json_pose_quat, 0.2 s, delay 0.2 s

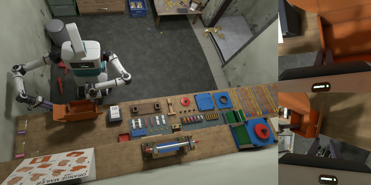R 469 -278 838, 8 61 -79, 16 -79 -60, 44. L 466 92 784, 29 2 -96, 8 -100 1, 9. Base. Camera 969 289 2326, -37 13 -92, 10 99 10
{"right": {"position": [0.469, -0.278, 0.838], "rotation": [0.321, -0.943, -0.062, -0.066], "gripper": 0.044}, "left": {"position": [0.466, 0.092, 0.784], "rotation": [0.003, -0.988, -0.042, -0.146], "gripper": 0.009}, "base": [0.000, 0.000, 0.000]}

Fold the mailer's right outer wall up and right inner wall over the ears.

{"right": {"position": [0.485, -0.195, 0.869], "rotation": [0.346, -0.930, -0.076, -0.099], "gripper": 0.076}, "left": {"position": [0.465, 0.092, 0.784], "rotation": [0.005, -0.989, -0.033, -0.147], "gripper": 0.004}}
